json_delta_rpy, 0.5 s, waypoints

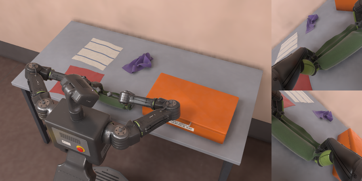R 429 -59 21, -3 5 -100, 99 11 -2, 0, tips 16 36 125, 21 52 126, 2 48 126, -12 47 121, -27 85 110. L 432 152 22, -3 -6 -100, -99 10 2, 0, tips 21 -42 122, 22 -60 125, 3 -48 126, -12 -47 122, -28 -49 109. Base. Camera -691 -660 1562, 61 29 -74, 41 -91 -2

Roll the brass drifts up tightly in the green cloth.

{"right": {"position": {"x": 1.8, "y": 0.8, "z": 2.0}, "rotation": {"roll": 0.0, "pitch": 1.5, "yaw": 0.0}, "thumb": {"thumb_x": 4.8, "thumb_y": 39.8, "thumb_z": -21.4}, "index": {"index_x": -1.9, "index_y": -23.7, "index_z": -12.1}, "middle": {"middle_x": 3.1, "middle_y": -11.1, "middle_z": -6.6}, "ring": {"ring_x": 0.0, "ring_y": -0.1, "ring_z": -0.2}, "little": {"little_x": 0.0, "little_y": 0.1, "little_z": 0.0}}, "left": {"position": {"x": 0.8, "y": -1.8, "z": 0.0}, "rotation": {"roll": -0.2, "pitch": 1.3, "yaw": 0.0}, "thumb": {"thumb_x": -1.0, "thumb_y": -30.1, "thumb_z": -17.3}, "index": {"index_x": -2.1, "index_y": 19.7, "index_z": -8.5}, "middle": {"middle_x": 2.0, "middle_y": 11.3, "middle_z": -7.0}, "ring": {"ring_x": 0.0, "ring_y": -0.4, "ring_z": 0.0}, "little": {"little_x": 0.1, "little_y": -0.4, "little_z": 0.0}}, "base": {"forward": 0.2, "left": 0.0, "turn_left": 0.0}}
